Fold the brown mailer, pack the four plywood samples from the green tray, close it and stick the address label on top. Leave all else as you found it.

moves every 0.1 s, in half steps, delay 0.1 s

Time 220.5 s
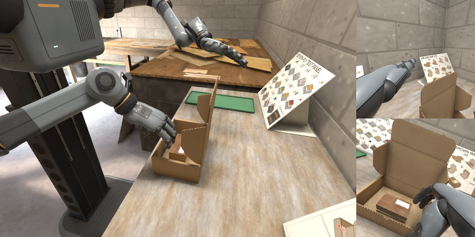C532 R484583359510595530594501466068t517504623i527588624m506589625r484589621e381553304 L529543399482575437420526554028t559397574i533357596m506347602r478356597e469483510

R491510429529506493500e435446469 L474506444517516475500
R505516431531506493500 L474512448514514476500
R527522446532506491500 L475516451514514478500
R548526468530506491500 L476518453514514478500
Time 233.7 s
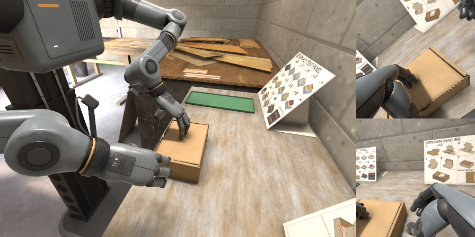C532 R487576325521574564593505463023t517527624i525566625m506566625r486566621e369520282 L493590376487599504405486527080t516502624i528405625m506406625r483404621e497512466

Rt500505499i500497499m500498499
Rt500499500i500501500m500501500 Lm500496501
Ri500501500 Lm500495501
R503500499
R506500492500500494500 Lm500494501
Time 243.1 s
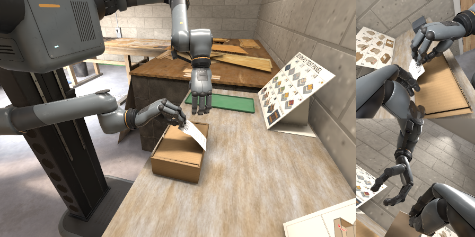C532 R503574367588547492547412496000t517538623i524550625m506552625r487550620e364560345 L517574389499599517493483598030t517477624i526430625m506430625r485429621e494481481

hold
L500500500
L499500502
hold
hold
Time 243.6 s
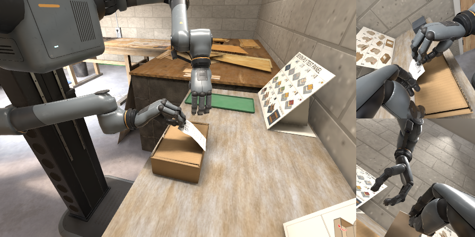C532 R503574367588547492547412496000t517538623i524550625m506552625r487550620e364560345 L517573389499599517493483598030t517477624i526430625m506430625r485429621e494481481

hold
R486494507
R473490513
R470500509
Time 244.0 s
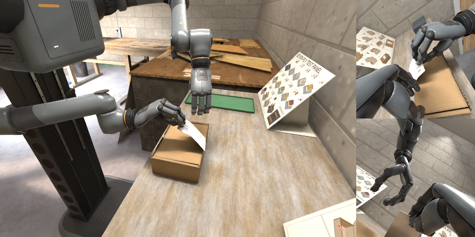C532 R502574368588547492547412496000t517538623i524550625m506552625r487550620e363560345 L517574390499599517493483598030t517477624i526430625m506430625r485429621e494481481

R475514507
R483526504
R490534502 L500502494
R490536504 L493510471
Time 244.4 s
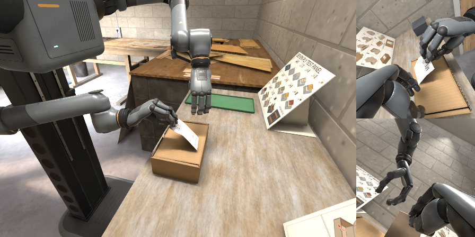C532 R496576369588547492547412496000t517538623i524550625m506552625r487550620e360558341 L517573390499599517493483598030t517477624i526430625m506430625r485429621e494481481

R485536505 L485520448
R486534503 L480524438
R488530502 L477526434500502500500
R493526501 L474536442e518530447
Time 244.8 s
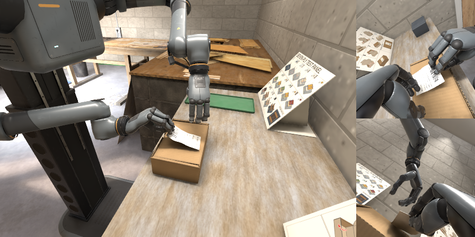C532 R493584370588547492547412496000t517538623i524550625m506552625r487550620e361558337 L514577380499599517493483598030t517477624i526430625m506430625r485429621e498485474

R495520502 L472546454e513536453
R497510501 L478548474e506540470
Re503500497 L488546493e501534487
L497542501
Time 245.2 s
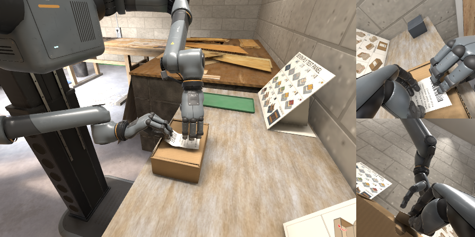C532 R492588370588547492547412496000t517538623i524550625m506552625r487550620e363558335 L508586370499598518494482598030t517477624i526430625m506430625r485429621e501492464

L498538504
L500526504
Li500495501m500497501
Li501493502m500495502
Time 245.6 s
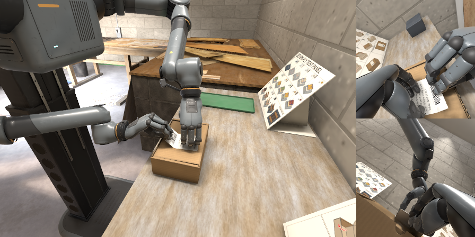C532 R492589370588547492547412496000t517537623i524551625m506551624r487550620e363559335 L508591369499599515494485599026t517477624i525435623m506434623r485429621e500496463

Li501492502m500494502
Li501491503m500493503
L502524510i501490503m500492503
L502526510i501489503m500492503
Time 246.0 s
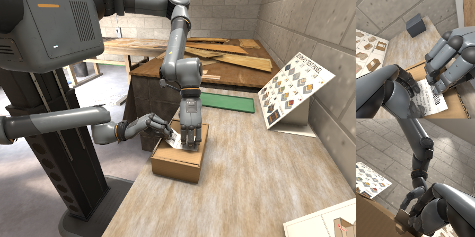C532 R492589370588547492547412496000t517537623i524551625m506551624r487550620e363559335 L508591369500599515494485599026t517477624i525435623m506434623r485430621e500497463

L502528510i501487503m500491503
Li501486503m500490504
Li501485503m500489504
Li501484503m500489504
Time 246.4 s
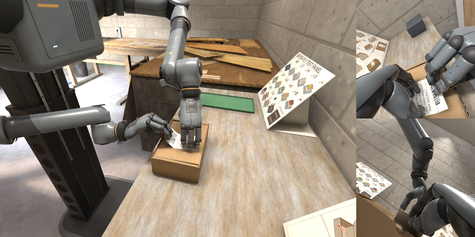C532 R492589370588547492547412496000t517537623i524551625m506551624r487550620e363559335 L508591369500599515494485599026t517477624i525436623m506433623r485430621e500497463

Rt501507498i500494498 Li502483503m500488504
Rt500502500i500498500m500499500 Li502482503m500487504
R502496501t500499500i500501500m500501500r500501500 Li502481503
R502496501t500499500i500502500m500502500r500502500 Li502480503m500487504
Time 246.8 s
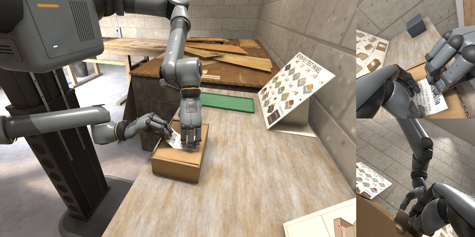C532 R492589370588547492547412496000t517537623i524551625m506550624r487550620e363559335 L508591369500599514494486599026t517477624i525435623m506433623r485430621e500497463

R503496499t501499499i500505500m500503500r500503500 Li502479503m500487504
Rt501499499i500504500m500503500r500503500 Li502479503m500486505
R501498498t501497499i501507500m500508500r499508500 Li502478502
R501496498t501494499i501510500m500510500r499509500 Li502478502
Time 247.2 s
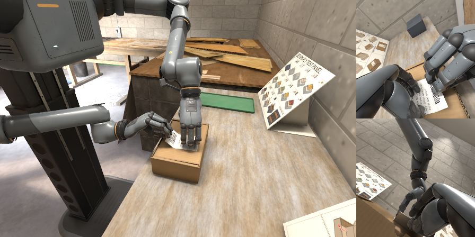C532 R492588371588547492547412496005t516532624i524554625m506553624r487553620e363559335 L508591369500599514494486599028t517477624i525433624m506431624r485430621e500497464

R500496500t501495499r499509501 Li502477502
R488498502m500505501 Lm500486504
R476500505i500502500 Li502476502
R466498508
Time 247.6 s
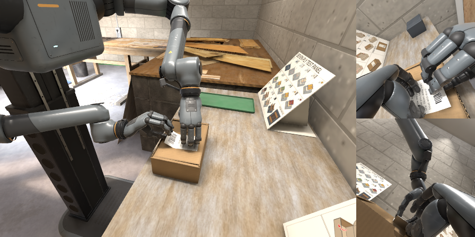C532 R491587371588547492547412496024t517522624i525563625m506562624r486563621e362558335 L508591369500599514494486599028t517477624i525433624m506431624r485430621e500497464

R457496510t501504499 Li502478501
R459494509t500504500
R466492508t500505501 Li502481500m500490503
R483496504 Lm500491503
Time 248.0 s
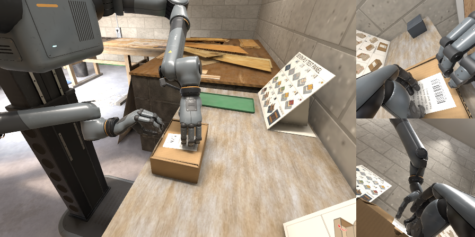C532 R482586374588547492547412496021t517526623i525564625m506563625r486563621e356555334 L508590369501599514494486599033t517477624i526428626m506427625r485430621e500497464

R499500497 Li502482500m500492503
Li502483500
Lm500493503
Li501484501
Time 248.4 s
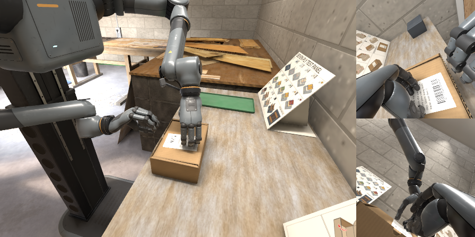C532 R479585374588547492547412496017t517530624i525564625m506563625r486563621e353553334 L508591369500599514494487599033t517477624i526427625m506427625r485430621e500497464

Li501485501m500493503
Li501486501
R509504495 Li501487501m500494502
hold
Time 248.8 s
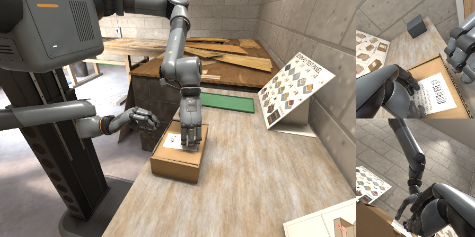C532 R479585374588547492547412496017t517530624i525564625m506563625r486563621e353553334 L508591369500599513494487599033t517477624i526427625m506428625r485430621e500497464

R509504495 Li501488501
Li501488502m500494503
Li501489502m500495503
R504502495 L501532509
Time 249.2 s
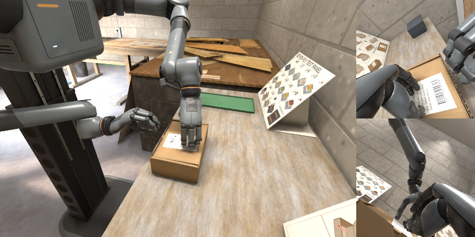C532 R479586374588547492547412496017t517530624i525564625m506563625r486563621e354554333 L508591369500599513494487599032t517477624i526428625m506429625r485430621e500497464

R494496474500496504500 L494524508509494504500i501489502m500495502
R481488447501490507500e469464448 L485516509509486504500i501489501
R473484435501486509500e467452432 L472514510507482503500i501491501
R471484434501486509500 L461514510506480502500m500498501
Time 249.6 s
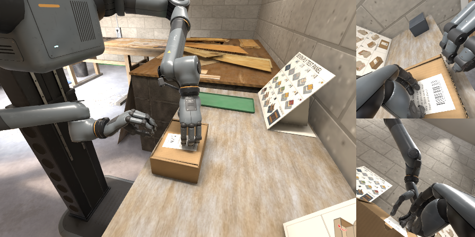C532 R476584367587550497550413498017t517530624i525564625m506563625r486563621e350550328 L507590369499599515487485598035t517477624i526425626m506426626r485430621e500497465

R479488457 L468514509506486502500i500495500m500499500
R491496485499498502500 L484516508i500498500m500501500
Li500500501
Li500503500m500503499
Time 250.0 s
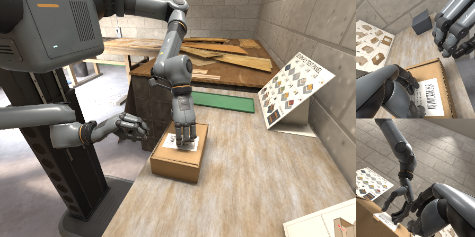C532 R472582359585553501553415501017t517530624i525564625m506563625r486563621e346542319 L502590370497599515479485597037t517477624i526421626m506426626r485430621e499501468

Li500504500m500503499
Li499506499
R500500500 Li499508499m500502499
R497500503 Li499508499
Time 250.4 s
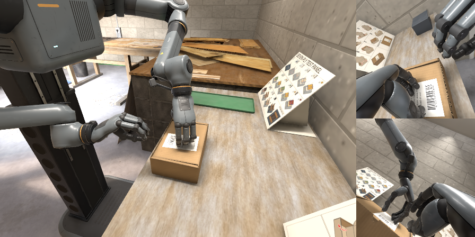C532 R473582359585553501553415501017t517530624i525564625m506563625r486563621e346542319 L502590369497599515480485597034t517477624i526423626m506429625r485430621e499501468

Li499508498
R499500502 L499512508i499507499
hold
Li500503500
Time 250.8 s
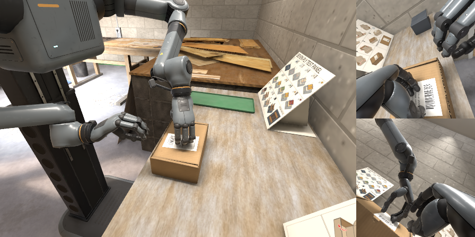C532 R472582359585553501553415501017t517530624i525564625m506563625r486563621e345542319 L501591370497599516480484597029t517477624i525432624m506430624r485430621e499501467

R501500498t500499500i500501500m500502500r500502500 L500508506502498501500
R500494474501496503500t500493500i501507500m500507500r499507500 L491510507502492501500
R496486442500494504500t500488500i501512500m500513500r499513500 L476512510502486501500i500499500m500499501
R494480426500492506500t500483500i502516500m500515500r499513500 L466512510504482502500
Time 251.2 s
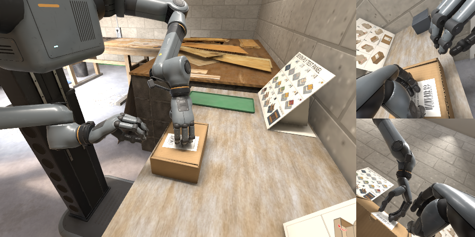C532 R472581355584554503554416502024t517527624i525567625m506567625r486567621e345540317 L500591370496599515476484596029t517477624i525432624m506431624r485430621e499502468

R495478424499490508500t500483500i502517500m500516500r499516500 L463512511504482502500
R495480424500490506500m500512500r499512500e499442439 L465510511502484501500
R495480424500492506500e506436438 L468510510502486501500i500498501
R497480425500492506500e509432443 L470510509503486503500i500497501m500497502
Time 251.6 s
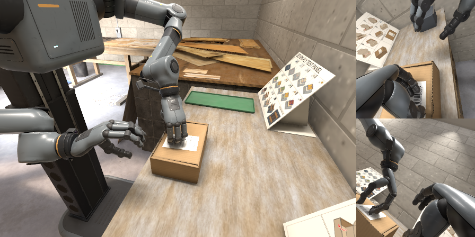C532 R470576339581558509558419506060t517509624i527585625m506585625r484585621e343528305 L493592372495599515464484592028t517477624i525433624m506431624r485430621e497507471

R496482427498492506500e513432447 L475510507503486503500
R497488451498496504500e509454467 L482510506i500496501
Re502484490 L490510504
Li500496501
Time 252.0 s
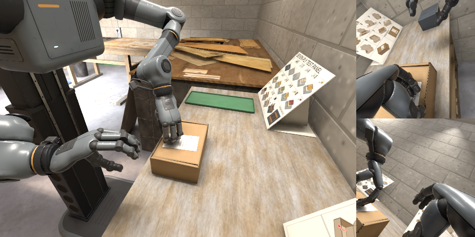C532 R469573326578562513561421510062t517507624i527586625m506586625r484586621e346515294 L490592372493599514457484589029t517477624i525432624m506431624r485430621e496510472

Li500496501m500497501
Li500496501
L511510500503506503500i500496501
L528510494503516503500i500495501
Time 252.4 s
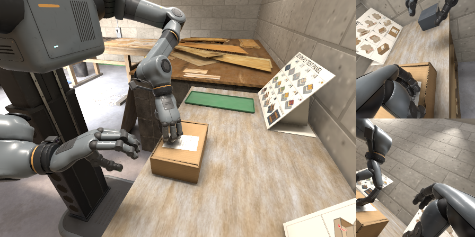C532 R469573326578561512561421510062t517507624i527586625m506586625r484586621e346515294 L490591372493599514458484589029t517477624i525432625m506430624r485430621e496510472

L549510492502522501500e514466482
L560510492502526501500m500496502e514464476
L564510492504528502500i501492501e514464471
L563512494504526500500m500495502e514464467
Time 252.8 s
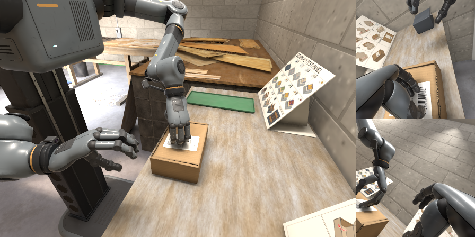C532 R469573326578561512560421509062t517507624i527586625m506586625r484586621e346515294 L499591370495599516475484595028t517477624i525433624m506432624r485430621e498504468

L558512496503522499500i501491501m500494502
L549512497502520501500
L538514498502514501500i501491502m500493502
L528514501
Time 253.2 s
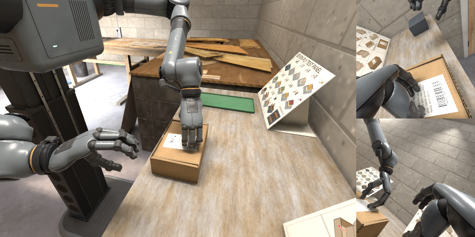C532 R469573326578561512560421509062t517507624i527586625m506586625r484586621e346515294 L508591368498599516490484598029t517477624i526431624m506432624r485430621e501497462

L518514503504502500500m500493502
hold
Li501492501
hold
L508514506
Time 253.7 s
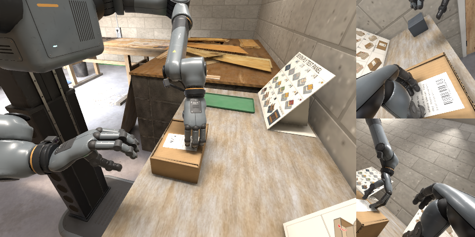C532 R469573326578561512560421510062t517507624i527586625m506586625r484586621e346515294 L511591367499599516494484599030t517477624i526430625m506430624r485430621e501495460

L506488507504496502500
L505456509504492502500t500502500i501490501m500493502r500498500
L504446532500488500500t500508500i501493500m500493500r499492500
L508458570496488498500t500513500i501493499m500491499r499488500e481464577
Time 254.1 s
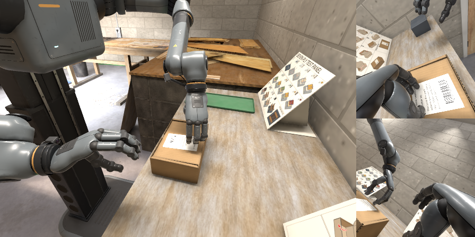C532 R470573326578561512561421509062t517507624i527586625m506586625r484586621e346515294 L512585369498599517490483598038t517477624i526422625m506424626r485429621e501493462

L507470592494488498500t500514500i501493499m500491498r499487500e471466590
L510476595494488498500r499491500
L513480594496488500500
L514478590496490500500m500499500
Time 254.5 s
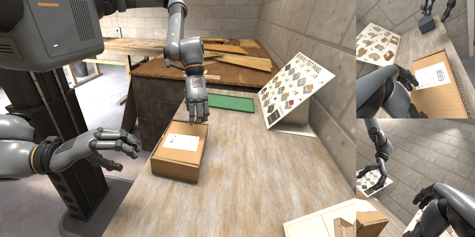C532 R469573326578561512561421510062t517507624i527586625m506586625r484586621e346514294 L514578388498599512480488597061t517491624i527414624m506414624r484415621e495486481

L513478590496490500500
L509478593496488500500
L508478594496488498500
L510478591498488499500
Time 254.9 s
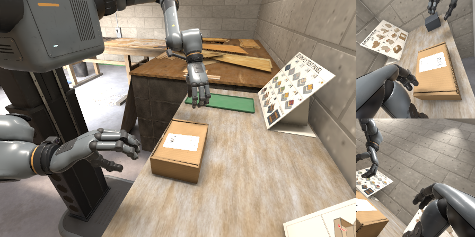C532 R469573326578561512561421509062t517507624i527586625m506586625r484586621e346514294 L516573409498600508472492596062t516493624i527414624m506414624r484414621e483480498

L508486560497492501500
L504494521
hold
hold
